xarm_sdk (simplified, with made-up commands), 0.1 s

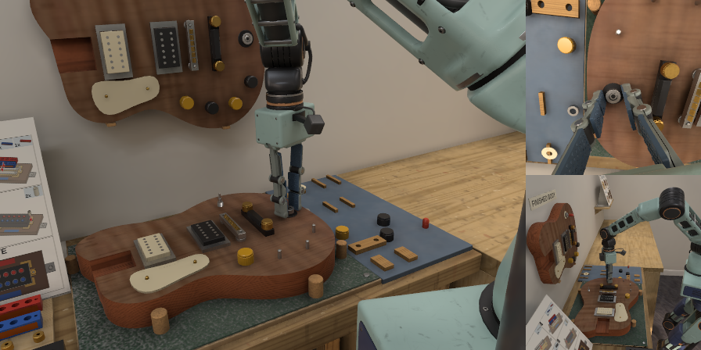R 498 155 78, 1 0 -100, -64 77 -1, 28. Base. Camera -209 281 412, 93 -11 -36, -13 -99 -5
arm.set_servo_cartesian([498.4, 155.0, 78.5, -179.6, 0.2, -140.5])
arm.set_gripper_position(171)
base.move(0.0, 0.0, 0.0)

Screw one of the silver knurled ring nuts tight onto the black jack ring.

arm.set_servo_cartesian([498.4, 155.0, 79.5, -179.6, 0.2, -138.5])
arm.set_gripper_position(213)
base.move(-0.1, -0.1, 0.0)
